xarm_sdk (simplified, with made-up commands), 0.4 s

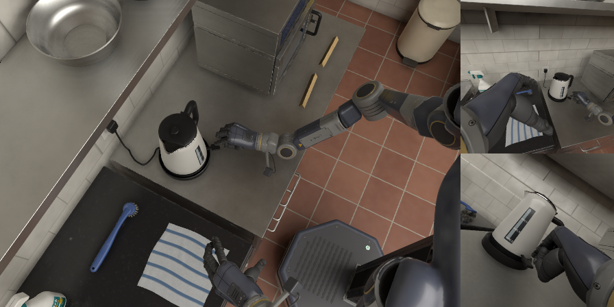R 645 -76 68, 74 23 -63, 60 18 78, 0, tips 21 44 80, 17 48 124, 6 43 74, -10 40 67, -22 39 60. L 394 267 410, 22 -63 -75, -98 -11 -19, 96, tips 15 12 123, 21 -106 124, 4 -106 125, -13 -107 122, -28 -104 102. Camera 342 396 1331, 18 -34 -92, -88 -47 0
right.set_servo_cartesian([645.4, -76.1, 67.8, 129.0, 0.0, 106.8])
right.set_gripper_position(0)
right.move_thumb(21.2, 44.1, 80.3)
right.move_index(17.2, 47.6, 124.5)
right.move_middle(5.9, 43.3, 74.5)
right.move_ring(-9.9, 39.7, 66.7)
right.move_little(-22.3, 39.1, 59.6)
left.set_servo_cartesian([394.2, 266.7, 409.9, -166.1, -39.4, -92.2])
left.set_gripper_position(850)
left.move_thumb(15.0, 12.0, 123.1)
left.move_index(21.1, -105.6, 124.2)
left.move_middle(4.0, -106.2, 125.3)
left.move_ring(-12.6, -106.9, 121.5)
left.move_little(-28.2, -104.4, 102.2)

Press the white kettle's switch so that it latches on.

right.set_servo_cartesian([647.7, -74.7, 40.9, 129.0, 0.0, 106.8])
right.move_thumb(21.2, 44.2, 80.3)
right.move_index(17.1, 47.2, 124.5)
right.move_middle(5.9, 43.3, 74.4)
right.move_ring(-9.9, 39.7, 66.6)
right.move_little(-22.3, 39.1, 59.5)
left.set_servo_cartesian([395.0, 267.2, 409.5, -166.1, -39.4, -92.2])
